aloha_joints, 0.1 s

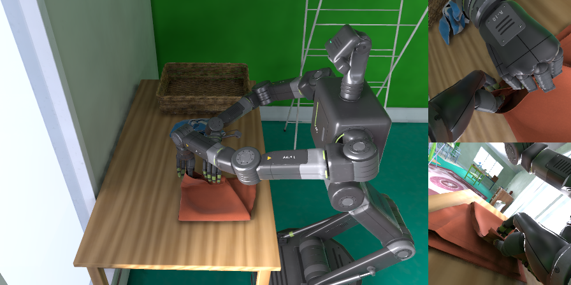R joints 53 41 -69 89 123 -46 -77, 441 -48 48, 0 47 -88, 1 88 47, 4, tips 16 40 123, 22 59 126, 4 59 125, -13 54 122, -28 55 110. L joints 78 -8 -80 38 78 -78 -46, 550 -47 48, 0 46 -89, 0 89 46, 0, tips 17 -46 121, 20 -61 126, 4 -57 124, -13 -53 122, -28 -56 109. Torso joints 270. Base. Camera 435 1017 1080, 1 -78 -62, -100 -2 0
[1.354, -0.142, -1.399, 0.657, 1.353, -1.360, -0.798, 0.00, 0.017, -0.046, 0.121, 0.020, -0.061, 0.126, 0.004, -0.057, 0.124, -0.013, -0.053, 0.122, -0.028, -0.056, 0.109, 0.923, 0.722, -1.211, 1.552, 2.155, -0.811, -1.340, 0.04, 0.016, 0.040, 0.123, 0.022, 0.059, 0.126, 0.004, 0.059, 0.125, -0.013, 0.054, 0.122, -0.028, 0.055, 0.110, 0.270, 0.000, 0.000, 0.000]

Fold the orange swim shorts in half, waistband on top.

[1.350, -0.150, -1.399, 0.645, 1.350, -1.356, -0.802, 0.00, 0.019, -0.068, 0.110, 0.020, -0.041, 0.119, 0.005, -0.052, 0.121, -0.013, -0.053, 0.122, -0.028, -0.056, 0.109, 0.916, 0.722, -1.208, 1.546, 2.158, -0.815, -1.349, 0.00, 0.019, 0.068, 0.110, 0.020, 0.040, 0.118, 0.004, 0.050, 0.121, -0.012, 0.054, 0.121, -0.028, 0.055, 0.110, 0.270, 0.000, 0.000, 0.000]
